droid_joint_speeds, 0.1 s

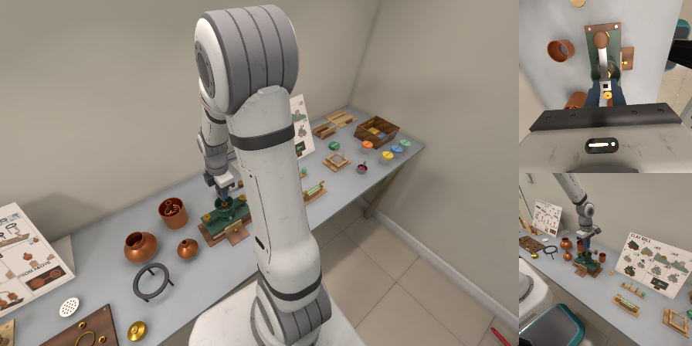R joints 3 19 127 1 35 81, 464 -18 188, 0 1 -100, -99 -10 0, 19. Torso joints 518. Base. Camera -7 110 790, 59 -35 -73, -50 -86 0

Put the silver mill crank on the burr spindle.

[0.01, 0.05, 0.01, 0.00, -0.06, -0.01, 0.91, 0.000, 0.000, 0.000, 0.00]
